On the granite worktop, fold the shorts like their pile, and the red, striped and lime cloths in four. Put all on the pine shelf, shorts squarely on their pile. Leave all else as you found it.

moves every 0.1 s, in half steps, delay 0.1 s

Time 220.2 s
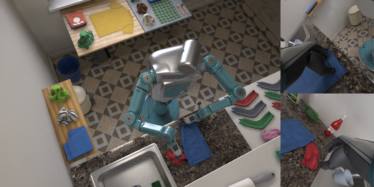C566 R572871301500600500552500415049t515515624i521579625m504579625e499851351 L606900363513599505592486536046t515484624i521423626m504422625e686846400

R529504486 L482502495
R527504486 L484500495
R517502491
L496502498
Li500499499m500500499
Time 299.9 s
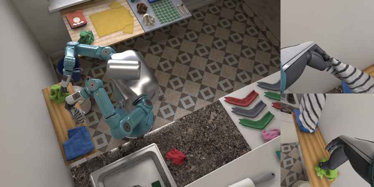C566 R387851405500600500454500411052t515514624i521580626m504580625e383843483 L414791349465591477577542549000t514461624i522452625m504450626e495783316

B477521564
B476521569
B474522573
B473524576
B472525578
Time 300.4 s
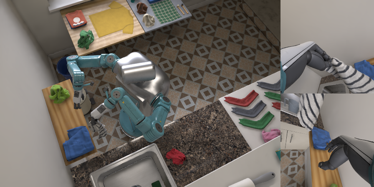C566 R413851376500600500478500402052t515514624i521580626m504580625e390843449 L454791328472591469562542567000t514461624i521453625m504451626e542783317

B471525580
B470526582
B469526584
B469526585
B469526585
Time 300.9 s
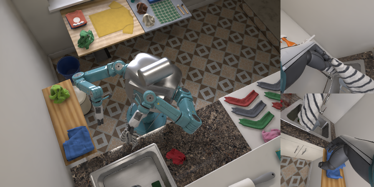C566 R455851351500600500509500400052t515514624i521580626m504580625e410843412 L508791318483591462538542582000t514461624i522452625m504451626e596783335

B470526584
B470526583
B471525581
B472525579
B473524576
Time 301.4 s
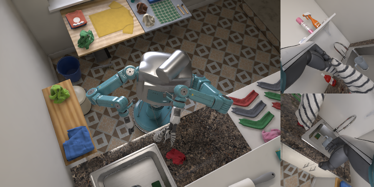C566 R502851339500600500539500408052t515514624i521580626m504580625e440843384 L563791325495591458511542590000t514461624i522452625m504451626e641783368

B473523573
B475522570
B476521566
L498500500 B478519562
B480518556
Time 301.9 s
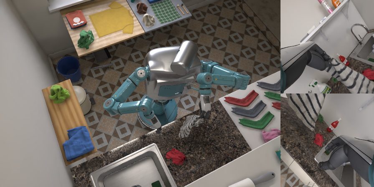C566 R543851342500600500562500422052t515514624i521580626m504580625e471843369 L606791344507591458486542590000t514461624i522452625m504451626e669783405

B482516551
B484515545
B487513540
B489511533
B491509527
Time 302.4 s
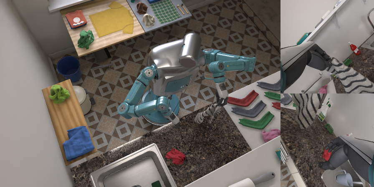C566 R570851349500600500575500434052t515514624i521580626m504580625e492843363 L631791362514591460471542586000t514461624i522452625m504451626e681783431

B493507520
B495504514
B497502507
hold
hold
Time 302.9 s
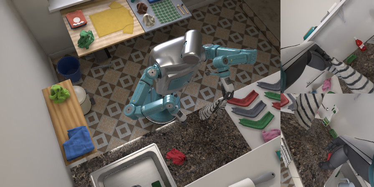C566 R578851353500600500579500438052t515514624i521580626m504580625e498843363 L638791369516591461466542584000t514461624i522452625m504451626e684783439

hold
hold
hold
hold
hold
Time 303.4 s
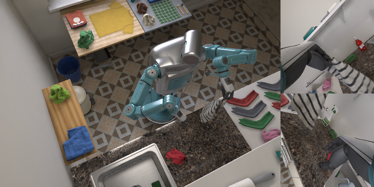C566 R577851353500600500579500438052t515514624i521580626m504580625e498843363 L638791369516591461466542584000t514461624i522452625m504451626e684783439

hold
hold
hold
hold
hold
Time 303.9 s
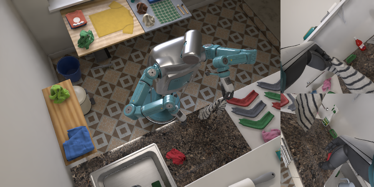C566 R577851353500600500579500438052t515514624i521580626m504580625e498843363 L638791369516591461466542584000t514461624i522452625m504451626e684783439

hold
hold
hold
hold
hold
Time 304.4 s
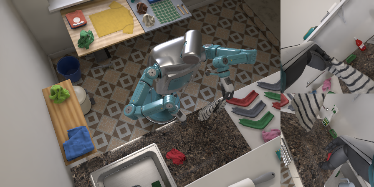C566 R577851353500600500579500438052t515514624i521580626m504580625e498843363 L638791369516591461466542584000t514461624i522452625m504451626e684783439

hold
hold
hold
hold
hold
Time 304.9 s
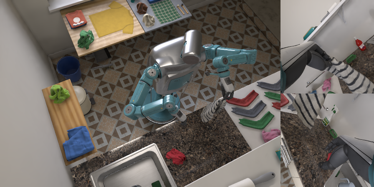C566 R577851353500600500579500438052t515514624i521580626m504580625e498843363 L638791369516591461466542584000t514461624i522452625m504451626e684783439

hold
L502504496500510500500
L505510490502522500500
L507512488502526500500
L505512488502526500500
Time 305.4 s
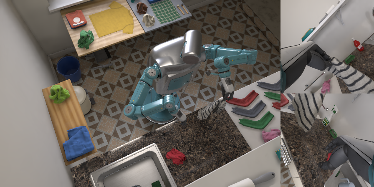C566 R577851353500600500579500438052t515514624i521580626m504580625e498843363 L638792368512591461474541587000t514461624i522452625m504451626e688787440

L503512490502526500500
L503512490504528500500
L505512488504528500500
L505512488502528500500
L503512490502528500500
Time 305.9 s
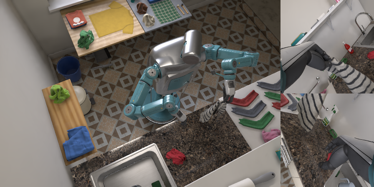C566 R577851353500600500579500438052t515514624i521580626m504580625e498843363 L639795365503592461496539592000t514461624i521452625m504451626e694794440

L503514490502526500500
L503514490502526500500
L503512490502528500500
L503512490504528500500
L503512492504526500500
